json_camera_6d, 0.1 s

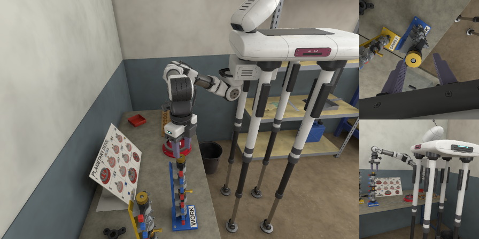R 9 104 652, 3 84 54, 64 -43 64, 50. Base. Camera 845, -3 -84 -54
{"arm": {"position": [0.009, 0.104, 0.652], "rotation": [-0.772, -0.324, 0.547, 0.635, -0.431, 0.641], "gripper": 0.050}, "base": [0.000, 0.000, 0.000]}

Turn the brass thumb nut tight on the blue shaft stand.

{"arm": {"position": [0.024, 0.068, 0.667], "rotation": [-0.772, -0.323, 0.547, 0.635, -0.433, 0.640], "gripper": 0.050}, "base": [0.000, 0.000, 0.000]}
